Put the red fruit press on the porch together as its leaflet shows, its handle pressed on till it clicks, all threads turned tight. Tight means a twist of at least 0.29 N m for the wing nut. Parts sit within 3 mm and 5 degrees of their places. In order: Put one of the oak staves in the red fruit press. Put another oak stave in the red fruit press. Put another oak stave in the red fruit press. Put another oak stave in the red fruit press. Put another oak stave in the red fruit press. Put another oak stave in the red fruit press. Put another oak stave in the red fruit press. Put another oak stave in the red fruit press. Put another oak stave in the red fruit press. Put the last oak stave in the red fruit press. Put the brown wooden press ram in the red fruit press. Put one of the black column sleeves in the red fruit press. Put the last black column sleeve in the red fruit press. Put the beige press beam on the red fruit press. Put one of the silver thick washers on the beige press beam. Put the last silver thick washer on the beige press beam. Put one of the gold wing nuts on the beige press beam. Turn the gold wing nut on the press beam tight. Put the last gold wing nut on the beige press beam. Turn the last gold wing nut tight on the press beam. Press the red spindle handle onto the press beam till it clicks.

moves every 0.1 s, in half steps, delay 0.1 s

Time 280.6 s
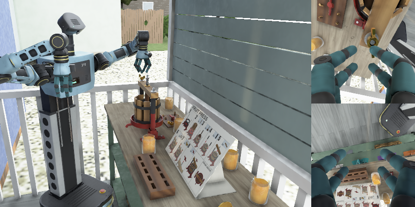C520 R404591525500600500489500599057t519463631i519537632m481536631r481464631e335569523 L483598670500600500420500440020t519518631i519482631m481482631r481518631e458574735

Lt500475500i500504505m500503506r500497506
Lt500458493i500502508m500506507r500494508
Lt500454485i500507506m500507506r500493506
Lr500494503
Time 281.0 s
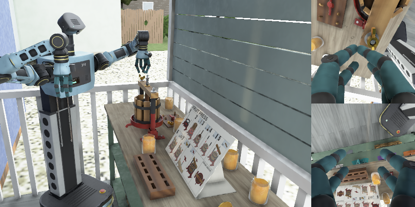C520 R404591525500600500489500599057t519463631i519537632m481536631r481464631e335569523 L483598670500600500420500440000t518491631i519480638m481485637r481515638e458574735

Li500511501r500496501
Lt500489492i500513500m500503500r500497500
Lt498493494i500516499m500502498r500498498
Lt492503499i500520490m500503490r500499490
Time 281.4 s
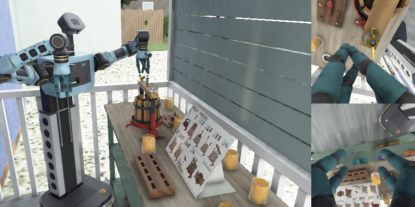C520 R404591525500600500489500599057t519463631i519537632m481536631r481464631e335569523 L483598670500600500420500440000t518481629i519469641m481490639r481510639e458574735

Lt487514502i500520476m500499477r500498477
Lt486515501i500514468m500496470r500503470
Lt491514501i500507471m500495474r500505477
Lt497507500i500501484m500496484
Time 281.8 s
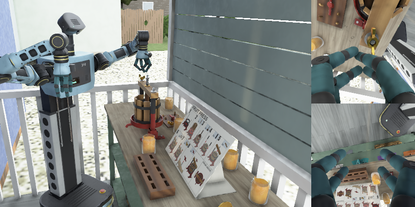C520 R404591525500600500489500599057t519463631i519537632m481536631r481464631e335569523 L483598670500600500420500440000t505494631i519487620m481491617r481508617e458574735

Lt497504500i500499491m500499493
Lt498502500m500498497r500503497
L500502500r500501497
L508512497t499501501i500500498m500499499r500500497
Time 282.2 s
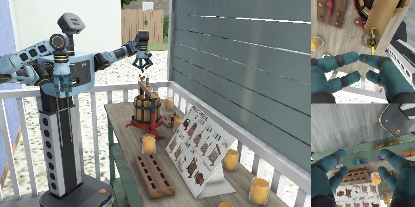C520 R404591525500600500489500599057t519463631i519537632m481536631r481464631e335569523 L483598670500600500420500440000t502500631i519486607m481488606r481513608e458574735

L520524491t499500501i500501499
L525532482
L527532471i500501499
L517524458499496499500t500499500
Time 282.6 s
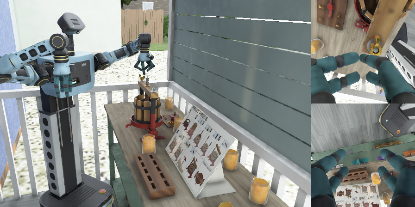C520 R404591525500600500489500599057t519463631i519537632m481536631r481464631e335569523 L487602668499600501420500440000t501500632i519487606m481487605r481512606e459574734

L503512448499494499500e516468468
L482502450499490499500e513470471
L462498456499490499500e509476479
L447498475499490499500e501490493
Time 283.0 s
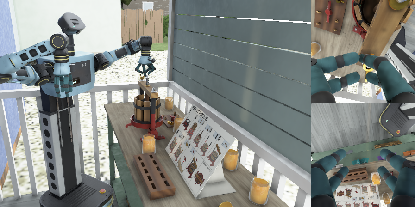C520 R404591525500600500489500599057t519463631i519537632m481536631r481464631e335569523 L486605658500600501423500437000t501498631i519487606m481487605r481512606e463569728

L442500495499490499500t500502501
L445500520499490499500t500503501
L454500539500490500500t499504501
L475500556499490501500
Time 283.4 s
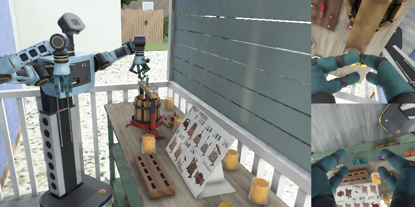C520 R404591525500600500489500599057t519463631i519537632m481536631r481464631e334569523 L477605659501600500427501432000t502499632i519487606m481487605r481512606e461571732

L496500560500490503500
L523500555501490501500
L542500540501490501500t499499500
L554500518501490501500t499498499
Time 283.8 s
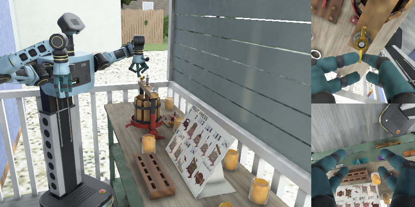C520 R403591525500600500489500599057t519463631i519537632m481536631r481464631e334569523 L478605668500600499430500428000t501504633i519487606m481487605r481512606e458576736

L556502496501490499500t499496499
L547500473501490499500
L534502455501490499500t499494498
L513502446499490499500e522464463
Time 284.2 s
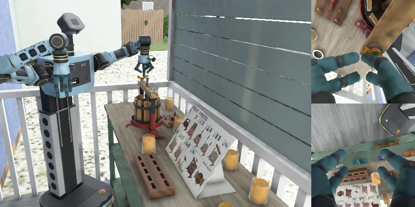C520 R403591525500600500489500599057t519463631i519537632m481536631r481464631e335569523 L487605667499600500435500424000t501503634i519487606m481487605r481512606e459574734

L491504442499490499500e516464466
L466502454499490499500t500499499
L445500470499490499500t500499499
L438498496499490499500
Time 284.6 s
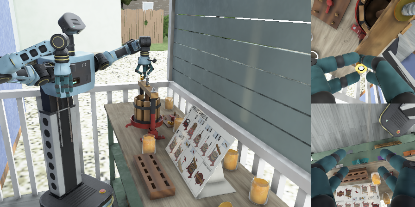C520 R404591525500600500489500599057t519463631i519537632m481536631r481464631e335569523 L485605657500600500440500420000t501495631i519487606m481487605r481512606e462568728

L441498519500490500500
L454498539500490500500t499503501
L472500553500490500500t499504501
L497500558500490503500t499504501
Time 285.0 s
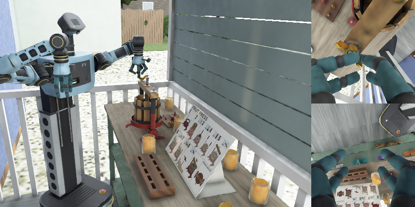C520 R404591525500600500489500599057t519463631i519537632m481536631r481464631e334569523 L477605660501600500444500417000t502497631i519487606m481487605r481512606e461570732

L521500556501490501500t499503500
L542500540501490501500t499501500
L554500521500488500500
L555502497500490500500
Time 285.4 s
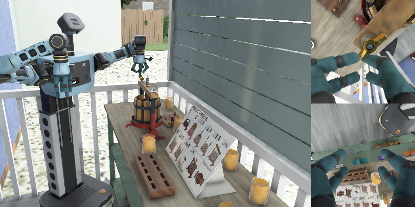C520 R403591525500600500489500599057t519463631i519537632m481536631r481464631e335569523 L480605669500600500450500414000t501504634i519487606m481487605r481512606e457576737

L550502476501490499500
L536502457501490499500t500495498
L517502444501490499500t500494497e523458458
L490504444500490500500
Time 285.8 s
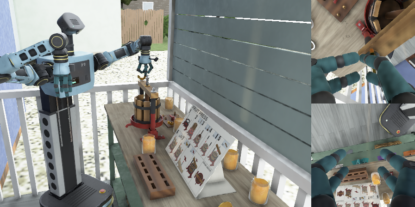C520 R404591525500600500489500599057t519463631i519537632m481536631r481464631e335569523 L488605663499600500456500410000t501498631i519487606m481487605r481512606e461571731

L466502451499490499500
L447500472499490499500t499500500
L439498492499490499500t499501500
L442498517500490500500t499502501
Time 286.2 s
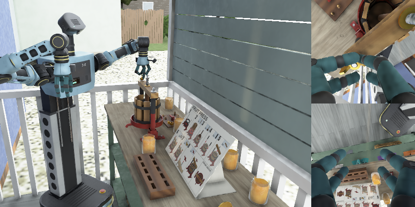C520 R404591525500600500489500599057t519463631i519537632m481536631r481464631e335569523 L482606657500600500461500408000t502494630i519487606m481487605r481512606e462568729

L452498537500490500500t499504501
L472500553500490500500t499504501
L495500561499490501500t499503501
L521500556500490503500
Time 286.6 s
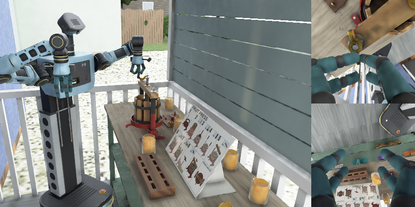C520 R403591525500600500489500599057t519463631i519537632m481536631r481464631e334569523 L476606664501600500467500406000t501501632i519487606m481487605r481512606e458574735

L539500543501490501500t499500500
L553502520503490500500
L557502498501490499500t499497499
L550502476501490499500
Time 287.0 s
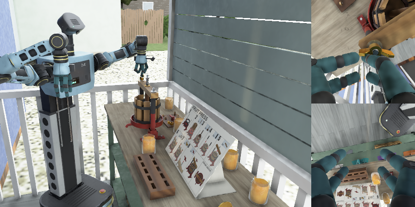C520 R403591525500600500489500599057t519463631i519537632m481536631r481464631e335569523 L484605668500600500473500404001t501504634i519487606m481487605r481512606e458576736

L538502459500490500500t499495498e522458463
L517504447500488500500t499496498e522458460
L493502444499488499500
L466500451500490497500t499501500
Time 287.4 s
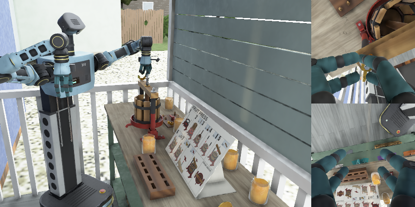C520 R404591525500600500489500599057t519463631i519537632m481536631r481464631e335569523 L488606661499600500479500402000t501496631i519487606m481487605r481512606e462569730

L448498467499490499500
L439498492499490499500t499503501
L440498514499490499500t499504501
L453500538500490500500t499504501
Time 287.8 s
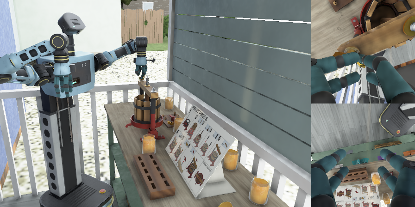C520 R404591525500600500489500599057t519463631i519537632m481536631r481464631e335569523 L481606657501600500485500401000t501497632i519487606m481487605r481512606e462568729

L470500552500490503500t499503501
L496500560500490503500
L519500556500490503500
L539502543501490501500
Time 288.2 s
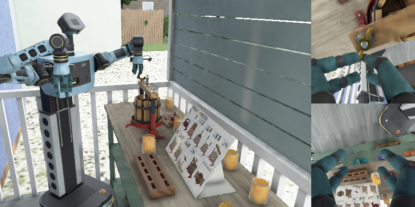C520 R403591525500600500489500599057t519463631i519537632m481536631r481464631e334569523 L477606666500600499491499400001t501504634i519487606m481487605r481512606e458575736

L552502524503490500500t500495498
L557502498501490499500
L553502479501490499500t500494497
L538502459501490499500t500495498e523462464
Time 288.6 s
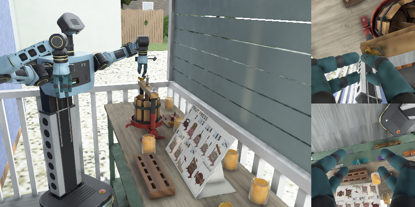C520 R403591525500600500489500599057t519463631i519537632m481536631r481464631e335569523 L486606667500600500497500400000t501499632i519487606m481487605r481512606e459575735

L520502447499490499500e522458460
L494502448
L473500455t499503501
L460498470
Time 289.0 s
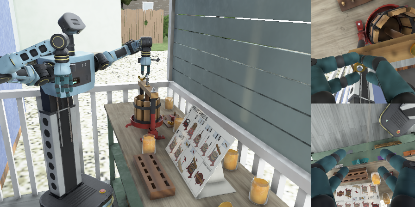C520 R404591525500600500489500599057t519463631i519537632m481536631r481464631e335569523 L488606659500600500502500400000t502494630i519487606m481487605r481512606e462569729

L456498480500500500500
L456498488t497509503
L457498493
Lt494509501
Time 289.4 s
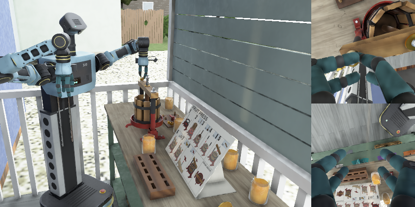C520 R405591526500600500489500599057t519463631i519537632m481536631r481464631e334569523 L485606657501600500502500400000t507490630i519487606m481487605r481512606e462568729

L467500497t491510501
Lt490511501
Lt488515502
Lt488514501
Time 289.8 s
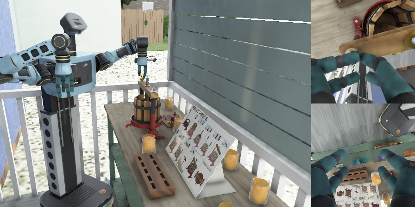C520 R405591525500600500489500599057t519463631i519537632m481536631r481464631e334570523 L484606657501600500502500400000t509491630i519487606m481487605r481512606e462568729

L473500497t487516501
L486502498t487515500
L500498497t486517500
L507486498t486522500
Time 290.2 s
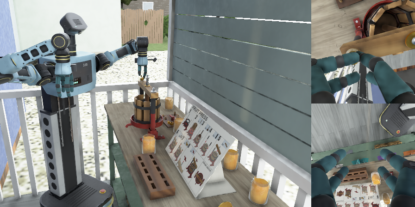C520 R404591526500600500489500599057t519463631i519537632m481536631r481464631e334570523 L485606658501600501502501400000t505492632i519487606m481487605r481512606e462568729

L507468496t487521500
L503452494t490520500
L496450493t491516498
L491462492t492509496
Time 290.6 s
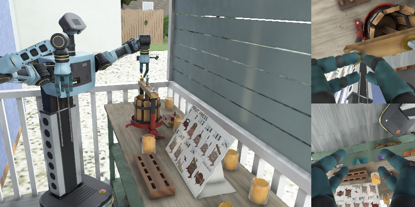C520 R404591525500600500489500599057t519463631i519537632m481536631r481464631e334569523 L486600658500600500502500400006t500510636i519487606m481487605r481512606e462566727

L494480497t498497497
Lt500490496
Lt501490497
Lt500493498
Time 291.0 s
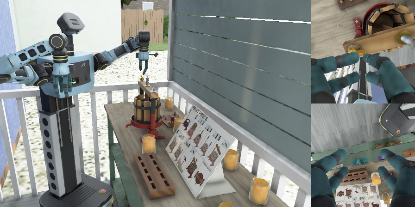C520 R404591525500600500489500599057t519463631i519537632m481536631r481464631e334569523 L486598657500600500502500400000t501504633i519487606m481487605r481512606e463565726

Lt500496499
hold
hold
L496498502
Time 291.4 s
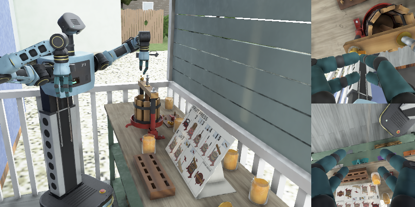C520 R403591525500600500489500599057t519463631i519537632m481536631r481464631e334569523 L486598657500600500502500400000t501500633i519487606m481487605r481512606e463565726

hold
hold
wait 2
Lt501503501i500499503m500498503r500502503
L499500501t505519505i500488515m500488515r500512515
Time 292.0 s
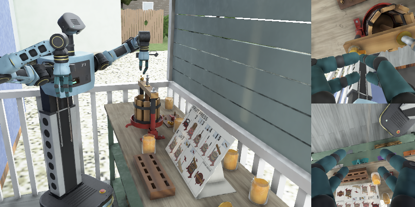C520 R404591525500600500489500599057t519463631i519537632m481536631r481464631e335569523 L486598657500600500502500400000t501500633i519487606m481487605r481512606e463565726

Lt510541505i500468525m500468525r500532525
Lt514554500i500456523m500456523r500544523
Lt510545495i500461513m500461513r500539513
Lt506530493
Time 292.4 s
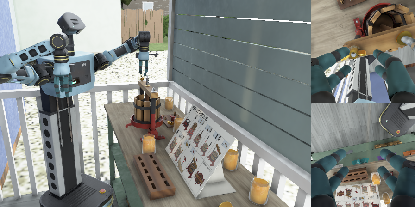C520 R404591525500600500489500599057t519463631i519537632m481536631r481464631e335569523 L486598657500600500502500400057t510536638i519462628m481463628r481537629e463565726

Lt505515495i500485499m500485499r500515499
hold
hold
L519510512t501489500i500511500m500512500r500489500
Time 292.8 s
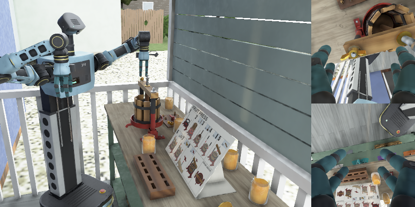C520 R404591525500600500489500599057t519463631i519537632m481536631r481464631e335569523 L486598657500600500502500400112t518566631i519435631m481435631r481565631e463565726

L542524523500496500500t500488500i500512500m500512500r500488500
L573544536500494500500t500489500i500511500m500512500e500520511
L599560544499490499500t500490499i500510499m500510499r500491499e503520506
L619572541499488499500t500489500i500510500m500511500r500490500
